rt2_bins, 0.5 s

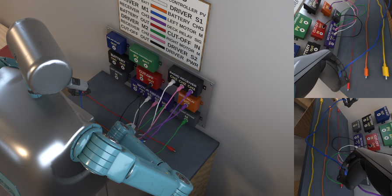R 326 -113 101, 22 -35 -91, 74 67 -8, 0, tips 17 36 106, 19 54 108, 7 43 68. L 366 267 99, 16 26 -95, -76 65 5, 0, tips 18 -36 106, 19 -53 108, 7 -44 67. Base. Camera -295 -671 1308, 52 42 -74, 64 -77 0

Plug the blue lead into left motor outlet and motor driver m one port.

0 174 184 184 123 138 181 255 128 128 128 128 128 128 128 128 128 189 107 132 111 136 43 254 128 128 128 128 129 127 128 128 127 128 128 128
